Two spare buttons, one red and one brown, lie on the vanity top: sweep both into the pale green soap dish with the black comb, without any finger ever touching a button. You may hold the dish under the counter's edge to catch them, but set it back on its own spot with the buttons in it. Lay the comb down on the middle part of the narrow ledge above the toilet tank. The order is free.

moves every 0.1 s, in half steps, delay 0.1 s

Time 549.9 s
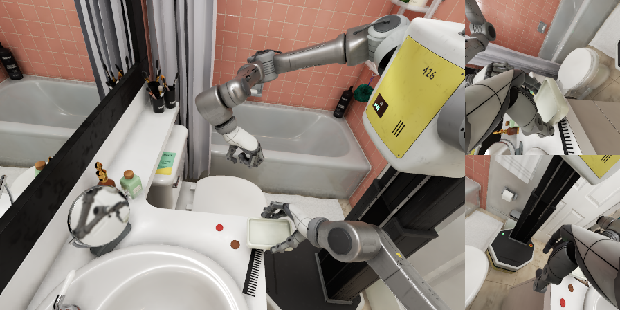C542 R527633388501600500596499473024t515523622i517579623m507547580r489544571e541584469 L551646337447585501503503400082t511495634i525397636m507396635r489400631e617594238

R523528399 L582530485t501462495m499517499e513452476
R526528395500500502500 L555552490500502498500t501459494i499520501m499518499e533498498
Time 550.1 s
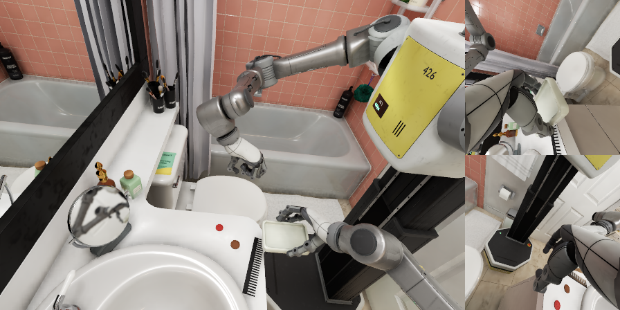C542 R529636378501600500596499473024t515523622i517579623m507547580r489544571e540586461 L561647335446584501502503400082t511495634i525397637m507396635r489400631e618584233

R528528395 L527564497t501458493
R528528395 L510564502t501457493
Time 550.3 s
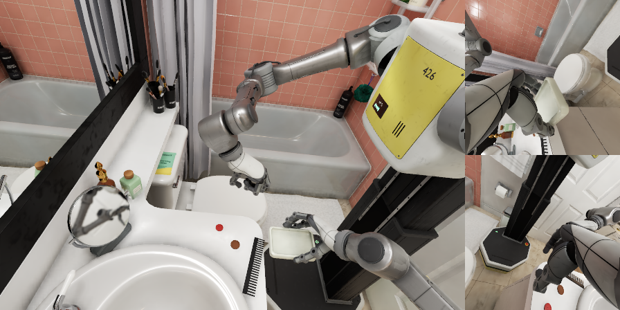C542 R531639367501600501596499474024t515523622i517579623m507547580r489544571e539588452 L566653334447585501502503400082t511495634i525397637m507396635r489400631e622584233

R526528395 L502554502t501457493
R526528395 L500540502t501457493
